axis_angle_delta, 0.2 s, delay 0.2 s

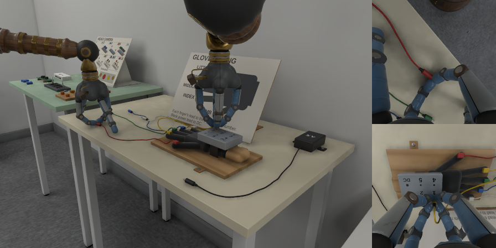R 721 -132 96, 0 0 -100, 71 70 0, 5, tips 0 -12 178, 13 0 178, 0 13 178, -12 0 178. L 558 354 3, 1 0 -100, -100 -4 -1, 0, tips 0 8 163, 139 0 164, 0 -8 163, -139 0 164. Base. Camera 89 -667 373, 65 69 -33, 73 -69 0

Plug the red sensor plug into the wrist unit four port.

right position: -0.2 0.0 -1.6; rotation: -0.49 0.87 0.10 0.2; gripper: 0.0; thumb: 0.0 1.7 -1.1; index: -2.8 0.0 -1.9; middle: 0.1 -2.9 -2.0; ring: 2.7 0.0 -1.9
left position: 0.0 0.0 0.0; thumb: 0.0 -0.3 -0.3; index: -1.1 0.0 0.8; middle: 0.0 0.6 -0.4; ring: 1.1 0.0 0.7
base: 0.0 0.0 0.0
